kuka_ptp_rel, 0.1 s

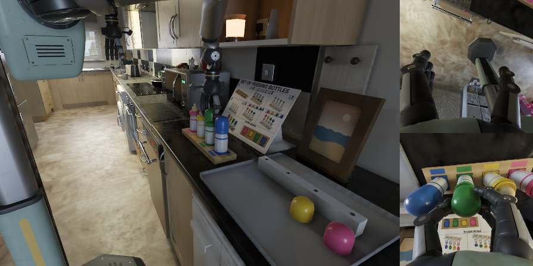R joints 102 26 -119 91 -65 10 79, 565 -158 1079, 0 2 -100, 26 97 2, 48, tips 0 -34 144, 23 22 146, 0 31 147, -23 22 147. L joints 158 61 -134 136 -84 32 -116, 364 320 1299, 0 1 -100, 0 -100 -1, 126, tips 0 76 145, 23 -74 147, 0 -74 147, -23 -74 147. Torso joints 930. Base. Camera -18 -794 1331, 59 72 -37, 77 -63 0

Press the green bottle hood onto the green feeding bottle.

R: PTP_REL {A1 0.01, A2 0.00, A3 0.01, A4 0.05, A5 -0.01, A6 -0.02, A7 0.04}
R: GRIP(32.6)
L: PTP_REL {A1 0.04, A2 0.06, A3 -0.01, A4 0.03, A5 -0.04, A6 0.00, A7 -0.02}
